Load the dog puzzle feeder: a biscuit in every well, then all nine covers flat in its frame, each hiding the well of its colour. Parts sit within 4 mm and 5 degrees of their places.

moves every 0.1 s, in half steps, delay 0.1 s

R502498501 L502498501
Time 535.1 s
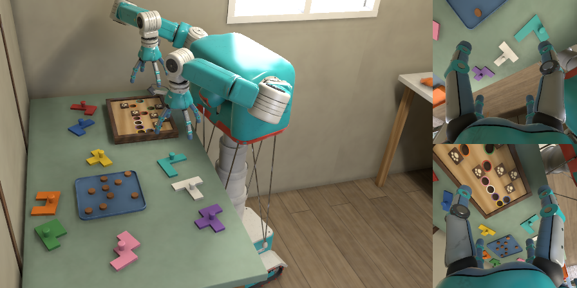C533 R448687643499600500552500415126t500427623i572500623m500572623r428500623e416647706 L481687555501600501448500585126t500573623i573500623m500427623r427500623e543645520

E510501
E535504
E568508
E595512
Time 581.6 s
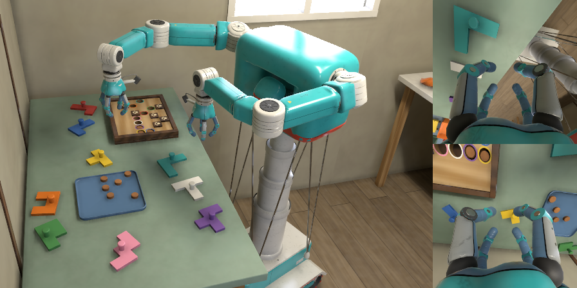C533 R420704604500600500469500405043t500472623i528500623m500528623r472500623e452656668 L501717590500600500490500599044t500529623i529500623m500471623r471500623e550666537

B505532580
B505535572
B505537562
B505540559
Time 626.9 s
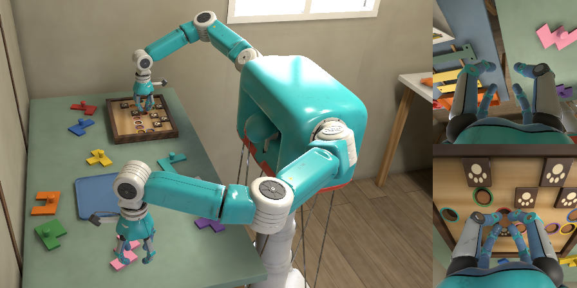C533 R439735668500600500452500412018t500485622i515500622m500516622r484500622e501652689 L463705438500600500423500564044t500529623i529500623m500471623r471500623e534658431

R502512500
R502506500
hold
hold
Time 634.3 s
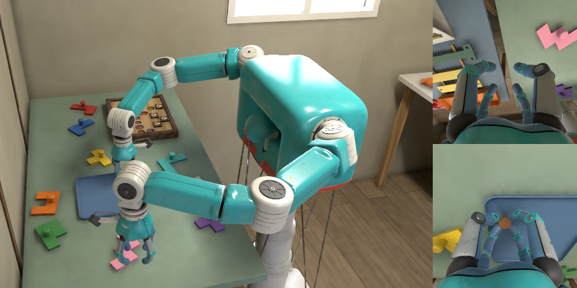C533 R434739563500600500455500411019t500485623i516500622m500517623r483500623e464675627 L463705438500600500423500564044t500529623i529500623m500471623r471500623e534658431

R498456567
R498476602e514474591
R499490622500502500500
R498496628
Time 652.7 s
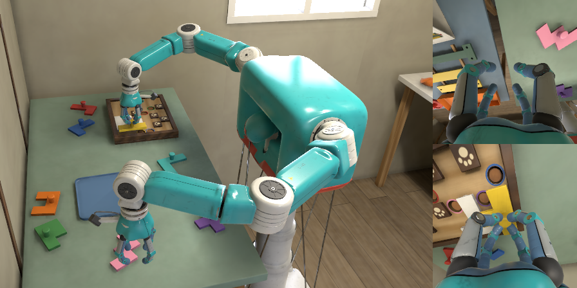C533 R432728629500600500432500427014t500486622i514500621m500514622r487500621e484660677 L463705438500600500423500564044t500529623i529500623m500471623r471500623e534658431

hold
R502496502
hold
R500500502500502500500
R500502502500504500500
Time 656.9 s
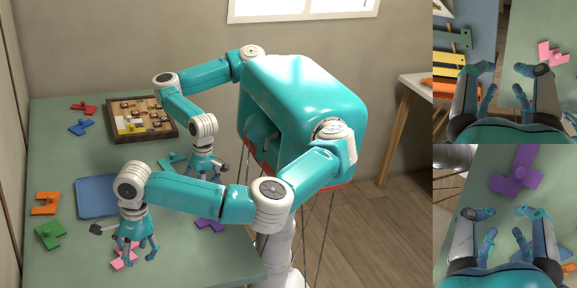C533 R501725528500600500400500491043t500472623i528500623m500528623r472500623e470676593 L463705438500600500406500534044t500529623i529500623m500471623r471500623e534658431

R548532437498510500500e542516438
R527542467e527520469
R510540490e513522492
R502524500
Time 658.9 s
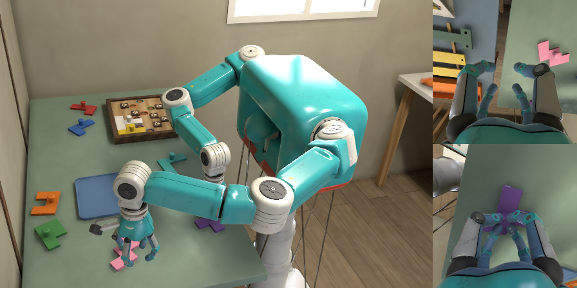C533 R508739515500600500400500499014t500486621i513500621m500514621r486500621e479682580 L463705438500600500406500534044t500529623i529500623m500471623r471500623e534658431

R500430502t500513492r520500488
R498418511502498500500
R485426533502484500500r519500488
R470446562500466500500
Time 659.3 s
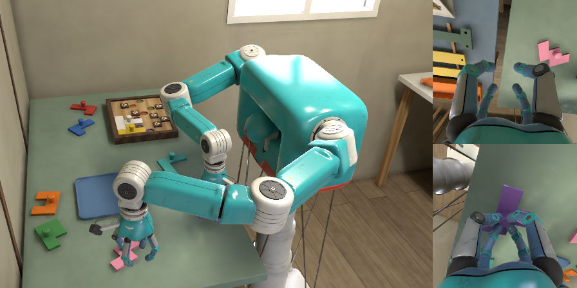C533 R507726515500600500400500498014t500486621i513500621m500514621r486500621e477676580 L463705438500600500406500534044t500529623i529500623m500471623r471500623e534658431

R457470589498448500500
R451488604500436502500t500514492i478500486m500478486r521500487
R448496611500430502500t500517490i475500483m500475483r524500484e461486612
R449498613500428500500t500519488i473500480m500473480r527500481
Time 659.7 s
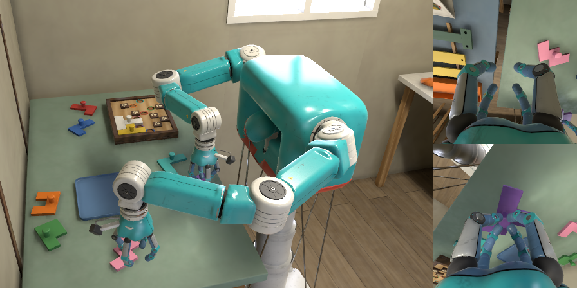C533 R499719533500600499407499464014t500486621i513500621m500514621r486500621e468672597 L463705438500600500406500534044t500529623i529500623m500471623r471500623e534658431

R447498613500428500500t500520486i472500478m500472478r528500479
R447496613500428500500t500520487i472500479m500472479
R447496613502428502500
R448498611502428502500
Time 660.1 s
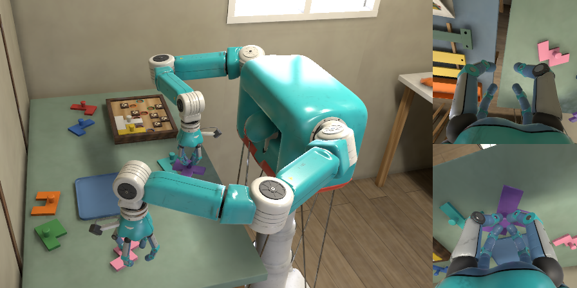C533 R487719557500600499438499421013t500487621i513500621m500513621r486500621e463669625 L463705438500600500406500534044t500529623i529500623m500471623r471500623e534658431

R448498611500428500500
R447498613500428500500
R447498613500428502500
R446498611500428502500
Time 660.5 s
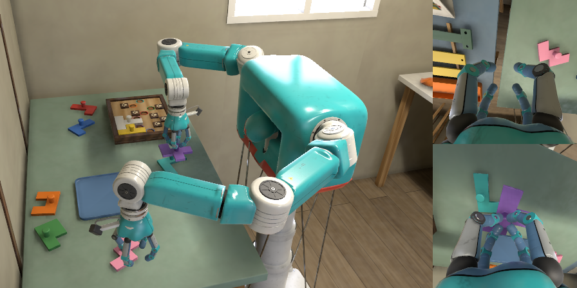C533 R476719581500600500487500401013t500487621i513500621m500513621r486500621e469665653 L463705438500600500406500534044t500529623i529500623m500471623r471500623e534658431

R447498613500428502500
R447498613500428502500
R449498613500428502500
R449498613502428500500
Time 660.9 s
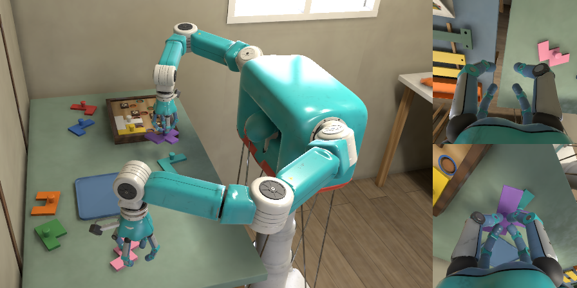C533 R464719605500600499539500408013t500487621i513500621m500513621r486500621e482657675 L463705438500600500406500534044t500529623i529500623m500471623r471500623e534658431

R447498613502426500500
R447498613500426502500
R449498613500428502500
R450500608500432502500
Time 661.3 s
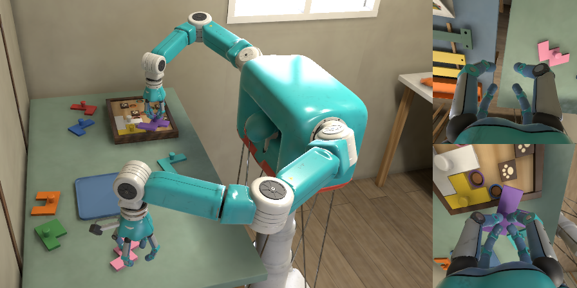C533 R453719630500600500580500440013t500487621i513500621m500513621r486500621e495650686 L463705438500600500406500534044t500529623i529500623m500471623r471500623e534658431

R457514593500448500500
R468530571500466500500e507502505
R485540539t500517489i475500482m500475482r525500483e496508499
R496540513t500513493i480500488m500480488r519500489
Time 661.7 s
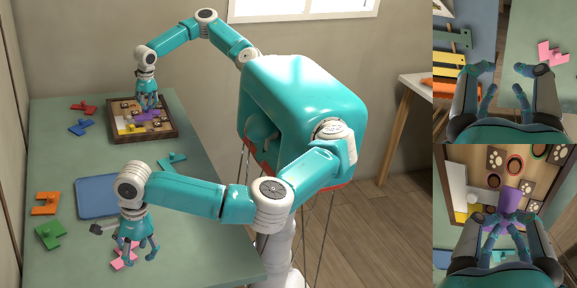C533 R443723650500600500597500475013t500487621i513500621m500513621r486500621e500649689 L463705438500600500406500534044t500529623i529500623m500471623r471500623e534658431

R502526502
Rt500513492r519500488
hold
R502496498500498500500i480500488
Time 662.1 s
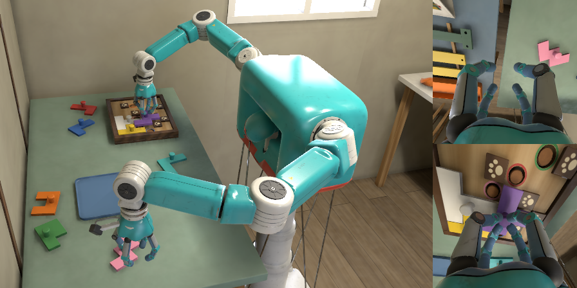C533 R443729651500600500597500476014t500486621i513500621m500513621r486500621e499650688 L463705438500600500406500534044t500529623i529500623m500471623r471500623e534658431

hold
hold
R504498501
R506502501500498500500
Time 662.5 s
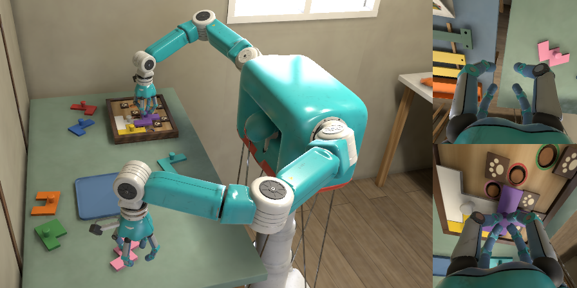C533 R443728651500600500597500477014t500486621i513500621m500513621r486500621e499651688 L463705438500600500406500534044t500529623i529500623m500471623r471500623e534658431

R506504501
R504506499
R502510500
R502510502
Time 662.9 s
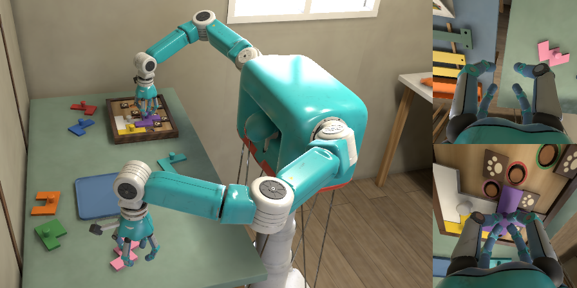C533 R443730651500600500598500478014t500486621i513500621m500513621r486500621e499651688 L463705438500600500406500534044t500529623i529500623m500471623r471500623e534658431

R502508502
R502506502
R502504502500502500500
Rt500514492i478499486m500478486r521499487
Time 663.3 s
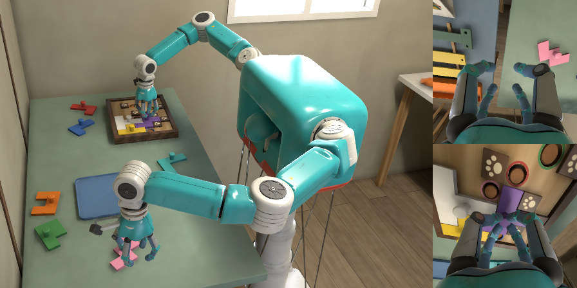C533 R443732651500600500598500478014t500486621i513500621m500514621r486500621e499652688 L463705438500600500406500534044t500529623i529500623m500471623r471500623e534658431

Rt500517490i475499483m500475483r524499484
R502500502500500500500t500519488i473499480m500473480r527499481
Rt500515491i477500485m500477485r522500486
Rt500505497i492500496m500492496r508500496
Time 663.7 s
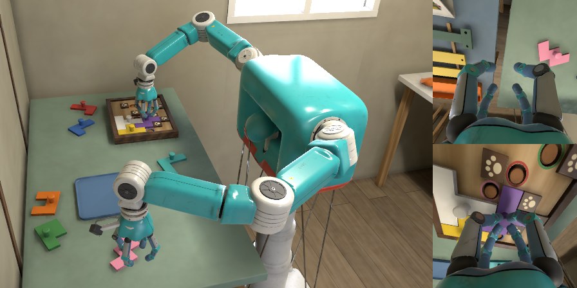C533 R443732651500600500597500478013t500486621i513500621m500513621r486500621e499652688 L463705438500600500406500534044t500529623i529500623m500471623r471500623e534658431

R502498502500498500500t500499500i501500500m500501500r499500500
R502498502500500500500t500498500i502500500m500502500r498500500
R502496502t500497500i503500500m500503500r497500500
R502492502t500496500i504500500m500504500r496500500
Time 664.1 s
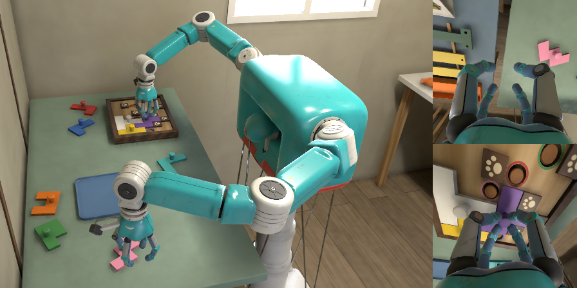C533 R443732651500600500597500478018t500484621i515500621m500516622r484500622e499652688 L463705438500600500406500534044t500529623i529500623m500471623r471500623e534658431

R502486498t500489501i512500501m500511501r489500501
R508474486500502500500m500511501
R519464468500504500500t500493501i509500501r492500501
R534468437500510500500t500497501
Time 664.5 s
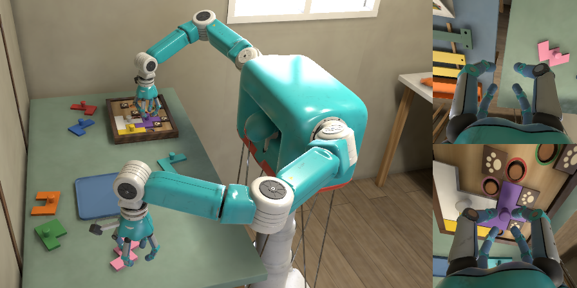C533 R445728649500600500597500477038t500474622i525500622m500525622r474500622e499651688 L463705438500600500406500534044t500529623i529500623m500471623r471500623e534658431

R549478408500514500500i502500501m500502501
R558488390500516500500
R561494384500518500500t500499500
R561496384500520500500e447528463
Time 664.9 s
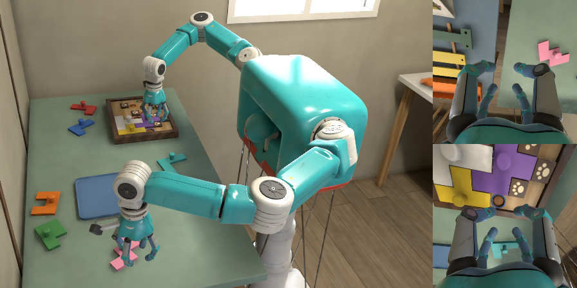C533 R455725629500600500594501467043t500472623i529500623m500528623r472500623e496651686 L463705438500600500406500534044t500529623i529500623m500471623r471500623e534658431

R561496386498520500500
R563498385498520498500
R562502390500518498500
R549518408500512500500
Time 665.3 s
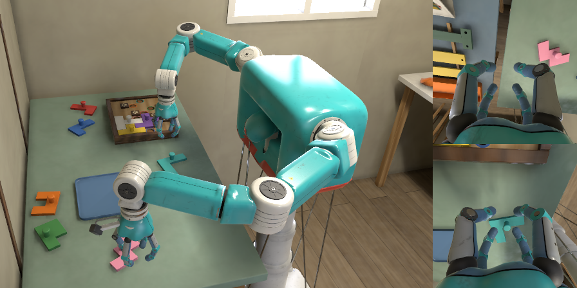C533 R468725604500600500589500454044t500471623i529500623m500528623r472500623e484659676 L463705438500600500406500534044t500529623i529500623m500471623r471500623e534658431

R535534433500508500500
R522542466
R510540490
R502524502
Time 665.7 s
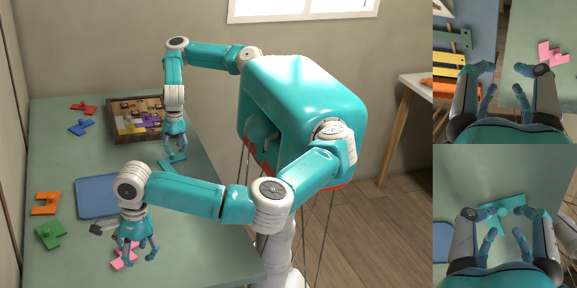C533 R474733592500600501586500449044t500471623i528500623m500528623r472500623e475669663 L463705438500600500406500534044t500529623i529500623m500471623r471500623e534658431

R500508502
hold
hold
R494508503t500504500i495500500m500495500r503500501
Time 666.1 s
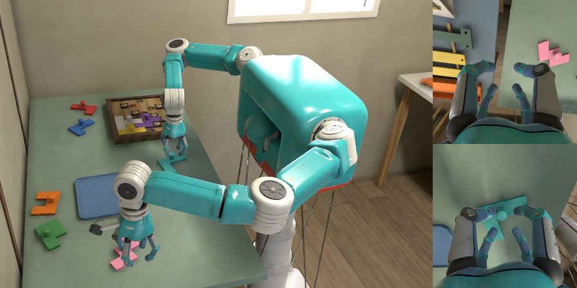C533 R474735592500600500586500449044t500471623i528500623m500528623r472500623e475671663 L463705438500600500406500534044t500529623i529500623m500471623r471500623e534658431

R489520506t500512500i488500500m500487500r511500501
R491518506t500512500i487500500m500487500r512500500
R498510502t500505500i496500499m500496499r505500499
Rt500508497i487500495m500488495r513500495
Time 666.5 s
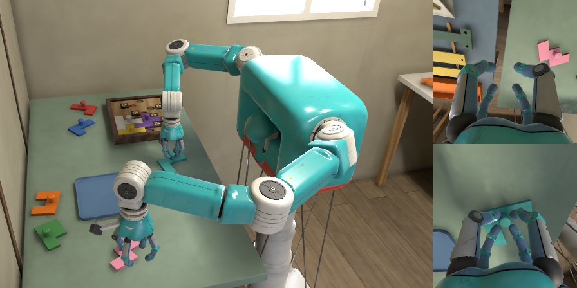C533 R472739593500600500586500449023t500482623i518500624m500518624r481500624e475673664 L463705438500600500406500534044t500529623i529500623m500471623r471500623e534658431

Rt500516492i477500487m500477487r523500487
Rt500522486i469500478m500468478r531500478
Rt500522485i469500477m500469477r531500477
Rt500520487i471500479m500471479r529500479
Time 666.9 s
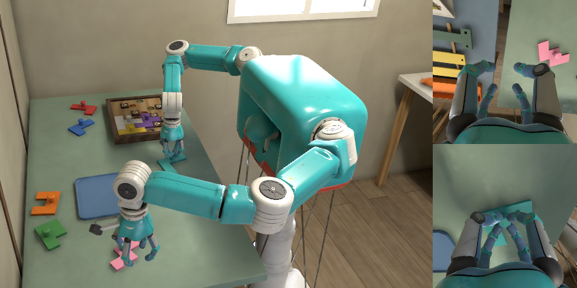C533 R472739593500600500586500449014t500486622i513500621m500513621r486500621e475673664 L463705438500600500406500534044t500529623i529500623m500471623r471500623e534658431

R500494500
R500476500i472500480r528500480
R500456502m500472480
R500432502
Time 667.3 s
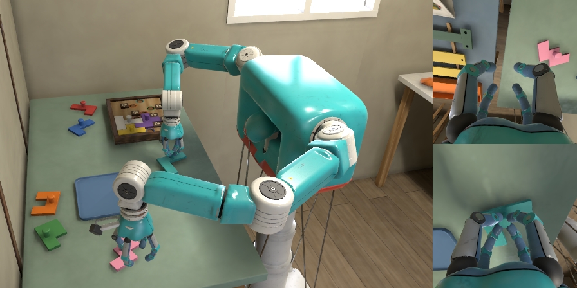C533 R472736593500600500586500449014t500486621i513500621m500513621r486500621e475672664 L463705438500600500406500534044t500529623i529500623m500471623r471500623e534658431

R499418506500502500500
R490428522500518500500
R479450540500538500500
R472470552500556500500
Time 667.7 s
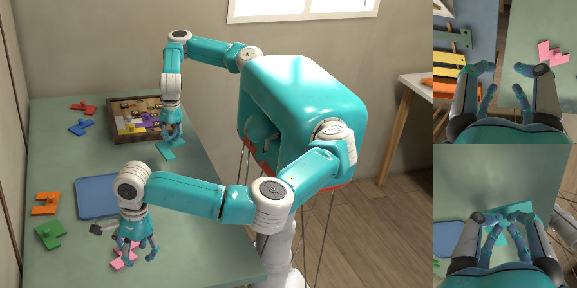C533 R471722596500600500581500442014t500486621i513500621m500513621r486500621e476663667 L463705438500600500406500534044t500529623i529500623m500471623r471500623e534658431

R471484554500564500500
R471492554500568500500
R471496554500570500500e532478533
R471498556500570500500e531476529
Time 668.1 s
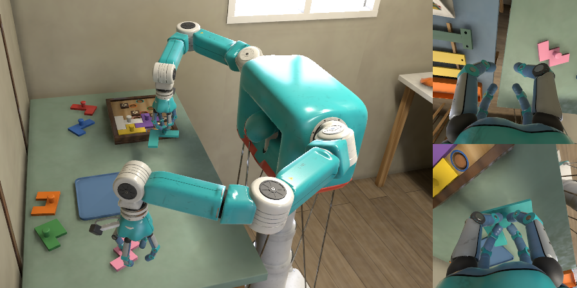C533 R464719608500600500545500411014t500486621i513500621m500513621r486500621e483658676 L463705438500600500406500534044t500529623i529500623m500471623r471500623e534658431

R471498556500568500500e531476527
R471498556500568500500
R471498554500568500500
R471498554500568500500
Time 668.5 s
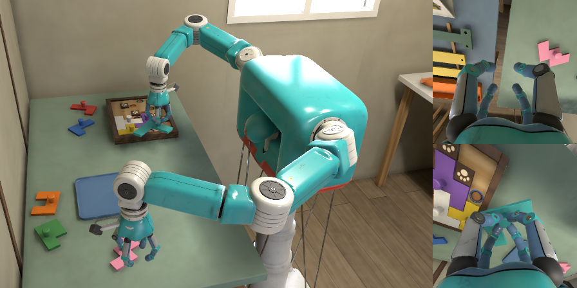C533 R458719620500600500494500400014t500486621i513500621m500513621r486500621e490653682 L463705438500600500406500534044t500529623i529500623m500471623r471500623e534658431

R471498556502568500500
R473498555502568500500
R471496554500568500500
R471496554500568500500
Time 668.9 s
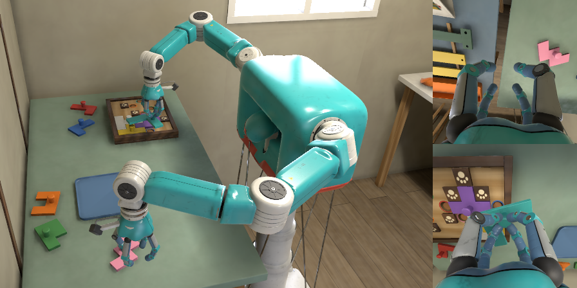C533 R451719631500600500446500416014t500486621i513500621m500513621r486500621e495650685 L463705438500600500406500534044t500529623i529500623m500471623r471500623e534658431

R471498554500568500500
R471498554500568502500
R471498556500570500500
R473498555500570500500t500519488
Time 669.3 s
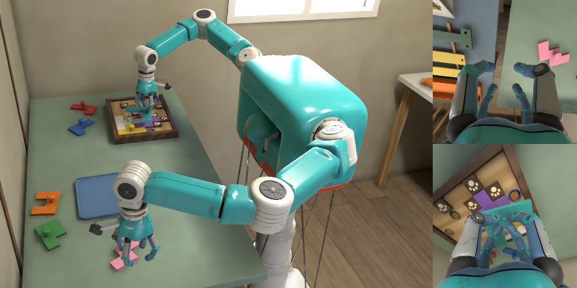C533 R444719643500600500411500454014t500486621i513500621m500513621r486500621e498649687 L463705438500600500406500534044t500529623i529500623m500471623r471500623e534658431

R473498553502568500500
R473498553502568500500
R471498554500568500500
R471496556500568502500
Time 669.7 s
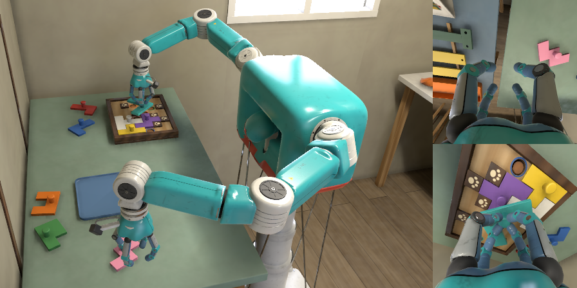C533 R438719655500600500400500504014t500486621i513500621m500513621r486500621e499649688 L463705438500600500406500534044t500529623i529500623m500471623r471500623e534658431

R471496554502568502500
R471498554502568500500
R471504554500566500500e489506494
R473516553500550500500e486508492
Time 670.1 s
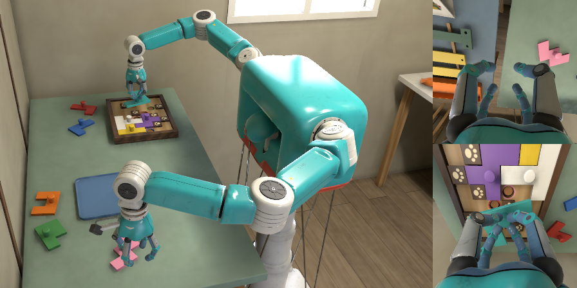C533 R431719666500600500415500552014t500486621i513500621m500513621r486500621e499650688 L463705438500600500406500534044t500529623i529500623m500471623r471500623e534658431

R476528547500532502500
R487538529500516502500
R498540511
R502524502
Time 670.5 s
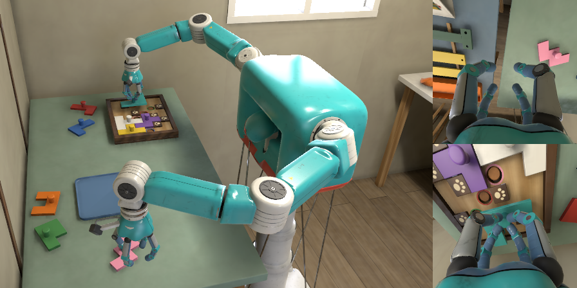C533 R427726674500600500428500569014t500486621i513500621m500513621r486500621e496653686 L463705438500600500406500534044t500529623i529500623m500471623r471500623e534658431

hold
hold
hold
R502496502500502500500
R502498502500504500500
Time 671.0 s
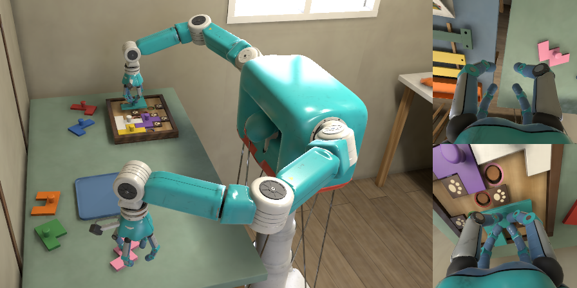C533 R427728674499600500428500569014t500486621i513500621m500513621r486500621e495655686 L463705438500600500406500534044t500529623i529500623m500471623r471500623e534658431

R502502502
R502506502
R502508502
R500510500
